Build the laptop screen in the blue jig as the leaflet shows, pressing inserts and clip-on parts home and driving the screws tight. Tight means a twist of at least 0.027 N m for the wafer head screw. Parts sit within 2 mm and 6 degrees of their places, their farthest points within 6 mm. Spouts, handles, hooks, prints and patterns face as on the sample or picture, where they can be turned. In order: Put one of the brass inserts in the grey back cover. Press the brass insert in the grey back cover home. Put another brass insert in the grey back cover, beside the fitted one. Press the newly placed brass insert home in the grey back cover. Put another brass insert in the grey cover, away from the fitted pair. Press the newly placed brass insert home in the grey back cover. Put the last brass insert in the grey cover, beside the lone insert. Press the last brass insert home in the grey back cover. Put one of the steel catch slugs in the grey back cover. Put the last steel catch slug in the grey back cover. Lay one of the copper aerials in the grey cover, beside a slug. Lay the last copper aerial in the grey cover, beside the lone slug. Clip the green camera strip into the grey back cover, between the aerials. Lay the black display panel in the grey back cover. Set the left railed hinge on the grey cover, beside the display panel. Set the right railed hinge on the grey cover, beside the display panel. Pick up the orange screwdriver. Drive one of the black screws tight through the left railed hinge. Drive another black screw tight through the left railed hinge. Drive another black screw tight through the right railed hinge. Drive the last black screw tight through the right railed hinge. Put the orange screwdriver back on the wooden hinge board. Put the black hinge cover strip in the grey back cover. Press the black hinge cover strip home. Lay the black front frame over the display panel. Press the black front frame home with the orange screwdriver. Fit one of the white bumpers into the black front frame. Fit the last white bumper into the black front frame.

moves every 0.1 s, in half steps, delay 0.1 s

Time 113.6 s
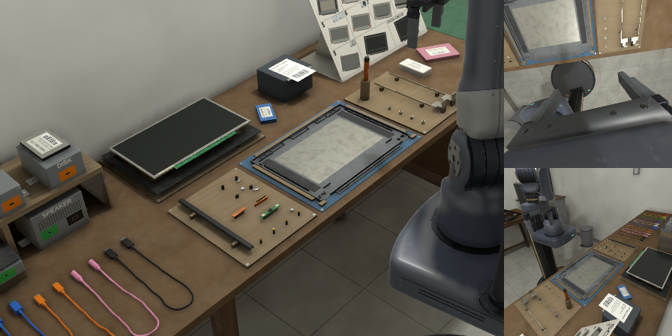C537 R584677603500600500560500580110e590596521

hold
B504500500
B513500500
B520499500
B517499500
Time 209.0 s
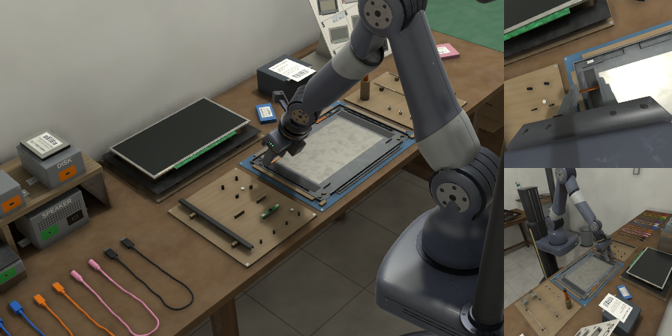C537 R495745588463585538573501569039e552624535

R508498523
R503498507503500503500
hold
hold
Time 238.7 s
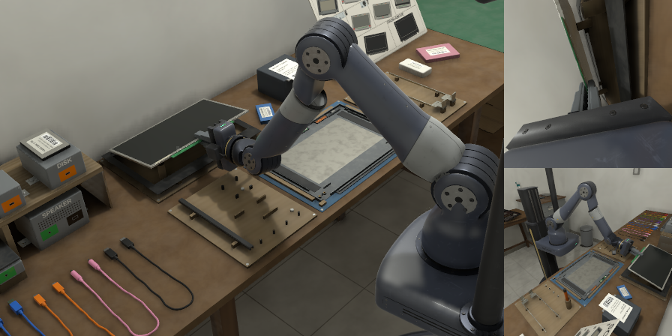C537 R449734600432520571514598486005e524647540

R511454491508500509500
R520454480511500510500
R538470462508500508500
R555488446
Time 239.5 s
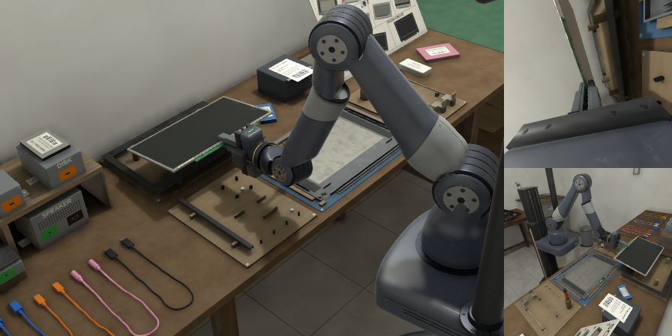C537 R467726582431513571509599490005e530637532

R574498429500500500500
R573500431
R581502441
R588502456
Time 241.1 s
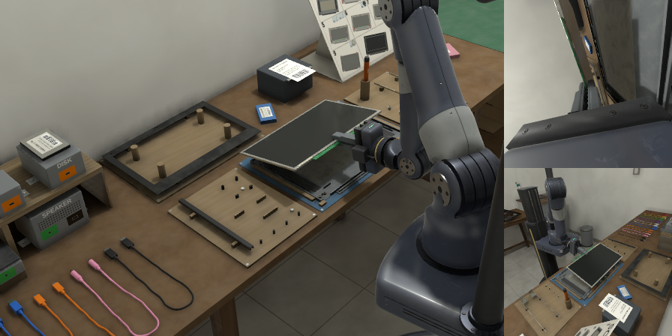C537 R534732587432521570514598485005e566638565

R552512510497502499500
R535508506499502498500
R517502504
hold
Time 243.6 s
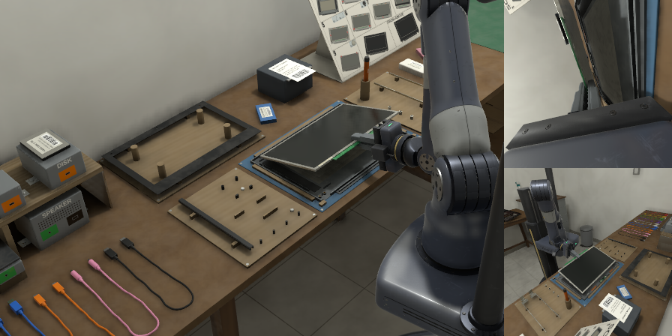C537 R544735589433524570517597482005e582638569

R495516504
R498514501
R498508501
R497504503500500500524
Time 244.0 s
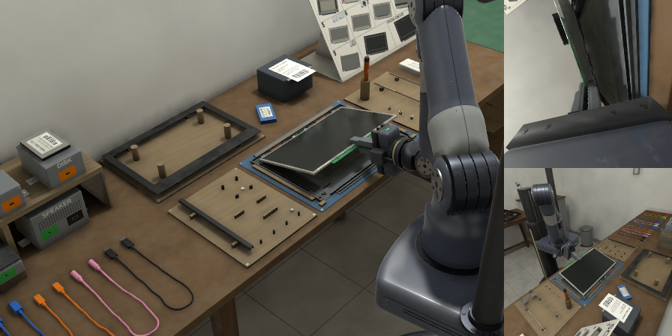C537 R543738590432524570516597482005e581643574

hold
hold
hold
hold
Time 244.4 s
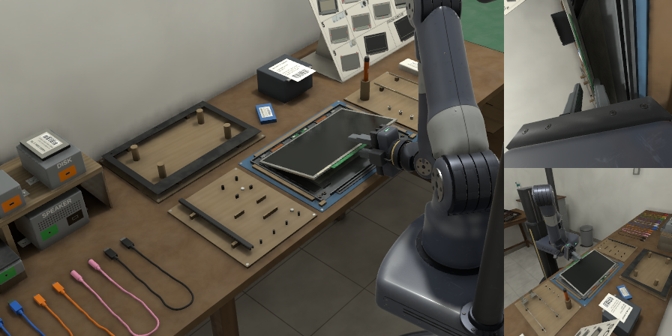C537 R543739591433525570517597482028e580644574

hold
R502504499492500492500
R500510500485500485500
R499512498480500480500
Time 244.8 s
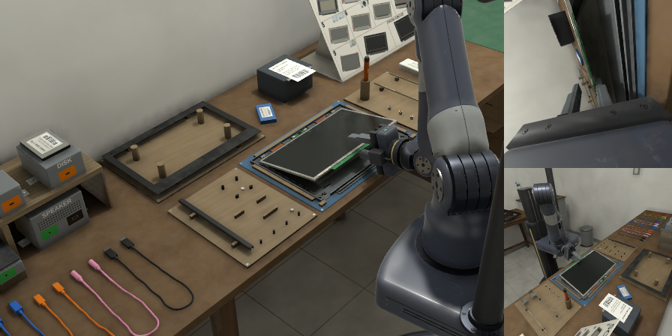C537 R543740591434530569520596478029e580642572

R499514498474500476500
R499516498472500475500
R502518499474500474500
R501516497474500476500
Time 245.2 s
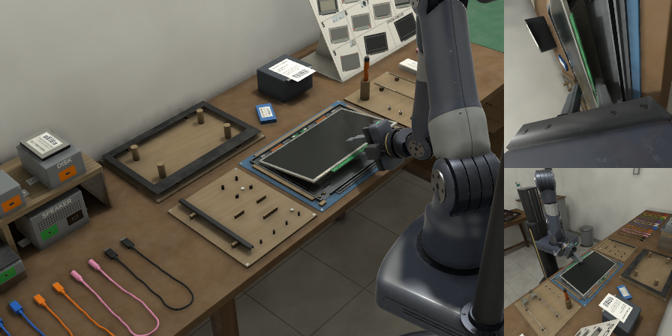C537 R543743590441553561536585462029e578629558

R503512497478500479500
R507506495488500488500
R509502492496500495500
R510500489
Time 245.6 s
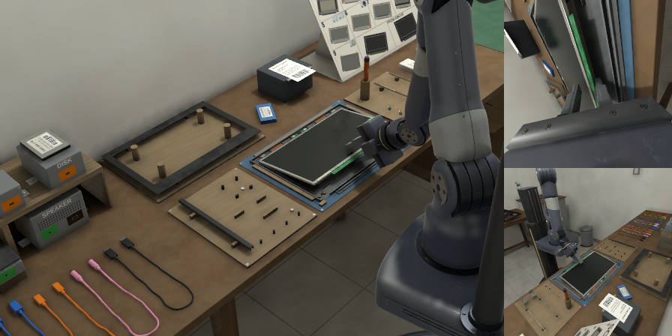C537 R544746590448567553546575452029e577623547

R510500489
R510500489
R512500486
R510498489
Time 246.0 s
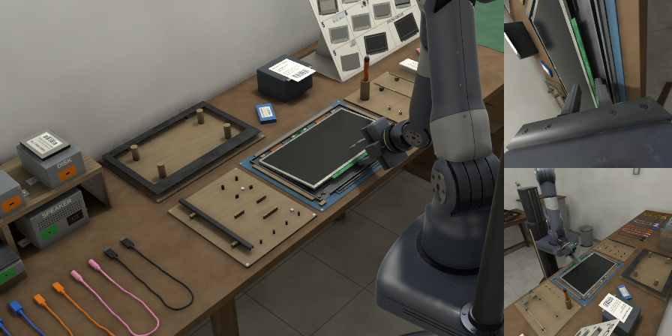C537 R546746587448567553546574452029e578623547

R509498492
R506500493
R503500497
hold
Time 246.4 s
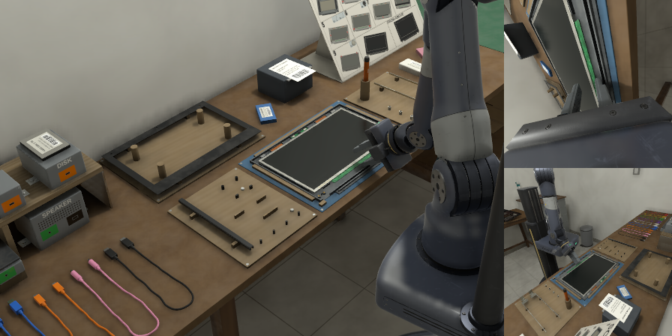C537 R547746585448567553546574452029e579622547

hold
R502490499
R503478497
R504466494
R507460495
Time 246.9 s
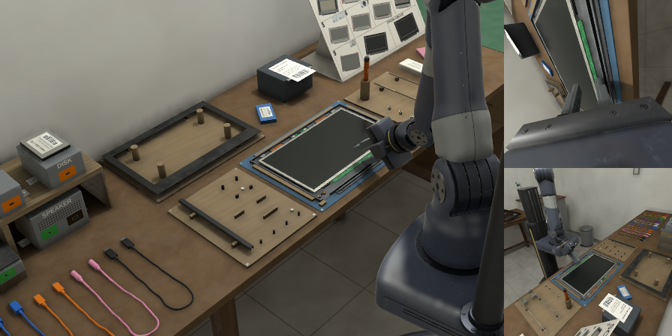C537 R548744585448567553546574452029e580621543

R505466496
R503478497
R500488500
hold
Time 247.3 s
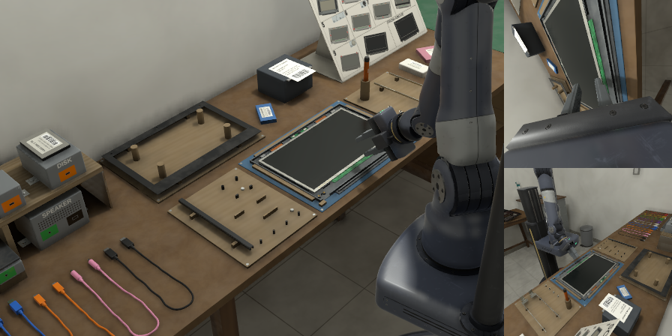C537 R549737584448567553546574452029e583616531

R500500500
hold
hold
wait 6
R501500502501502497500
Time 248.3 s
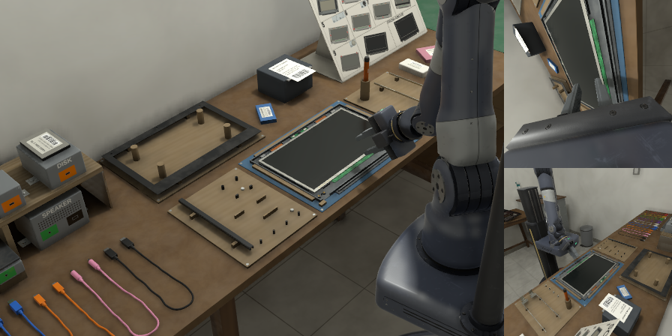C537 R549736584448567553546574452029e583616530

R509502511502504495500
R521504528502504490500
R537508549504508483500
R553510566504512474500
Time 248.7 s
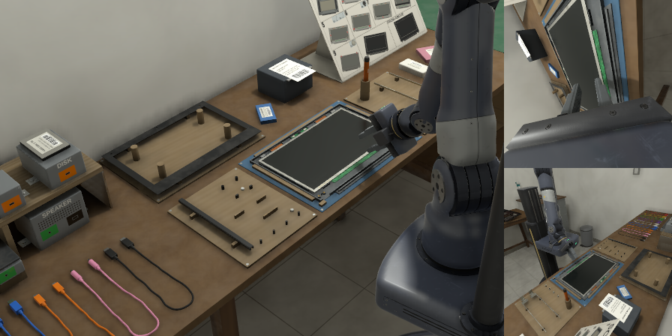C537 R552737589453569556549572452029e583616531

R571508578504514468500
R587508584502516464500
R598508586499520461500
R606504583491520460500
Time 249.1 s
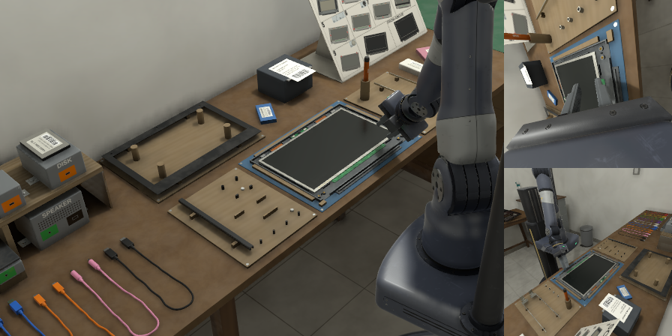C537 R568739606477576561560561447029e584617535

R612500573485520461500
R614496562478518464500
R607492550472516471500
R594490536466514478500
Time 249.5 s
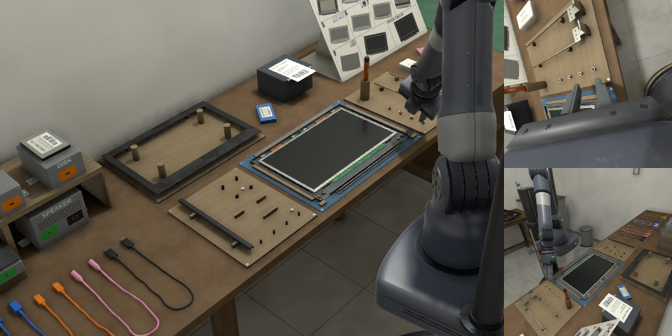C537 R591740621507585552565535433029e586620542

R580488524465510485500
R565486515464506492500
R550484509465502500500
R535482505466498508500
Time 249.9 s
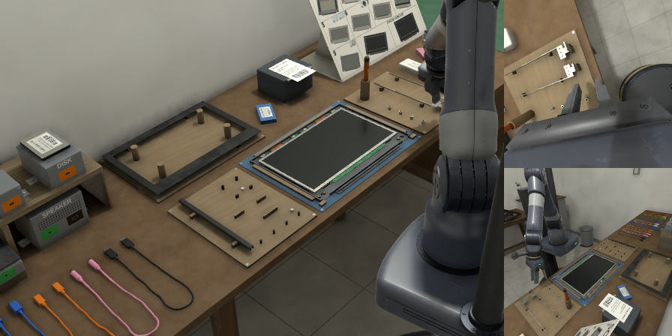C537 R607738626518595527563510423029e590623549

R520480502471494513500
R512478502476492515500
R507478501480492515500
R503482501484492513500
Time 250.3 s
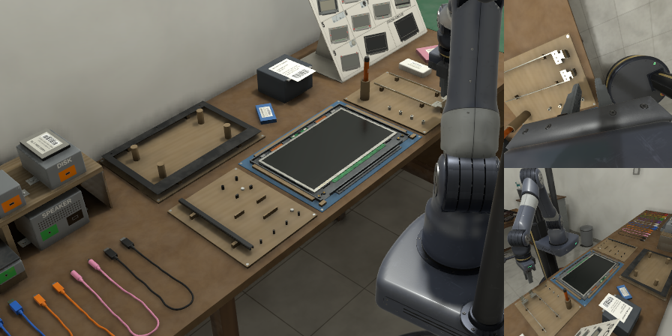C537 R611733627508599508566500425029e595626554

R500484500490494511500
R499488498492496508500
hold
R500498500
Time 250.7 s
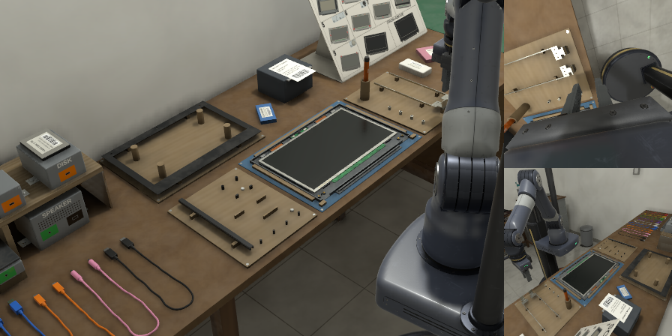C537 R611731627501600500569499428029e597628556

R500498500501500502500
hold
R499500498500500500500
hold
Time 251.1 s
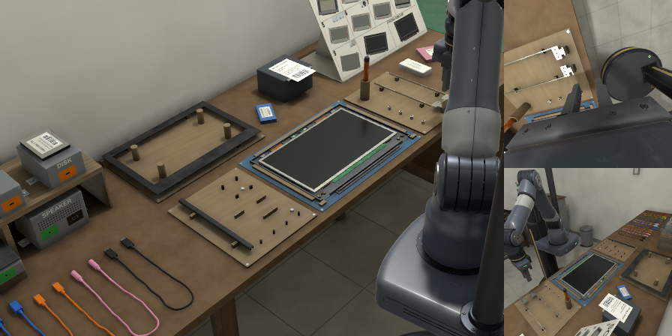C537 R611730627500600500569500428029e597628556

hold
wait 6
R500510509500500500493
R498522520
R494534531
